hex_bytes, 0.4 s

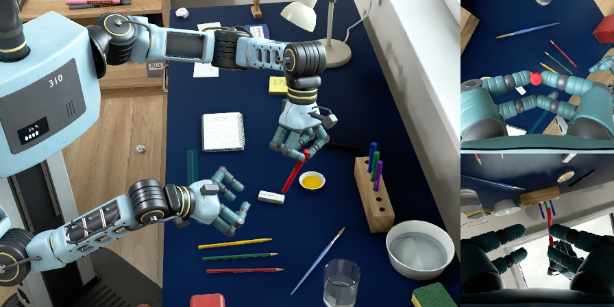R -8 982 964, 83 41 38, -28 -29 92, 26, tips 19 -21 109, 19 21 109, -19 21 109, -19 -21 109. L 105 936 1037, -6 95 -30, -76 -24 -61, 7, tips 19 10 108, 19 -13 108, -19 -5 107, -19 6 107. Camera 1150, -3 66 75, 100 4 0

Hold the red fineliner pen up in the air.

8007F48A9800800800C3680080080080080080080080080080080080083EB4C8CC6AF6F08B2FFF800800800800800800800800800800800800
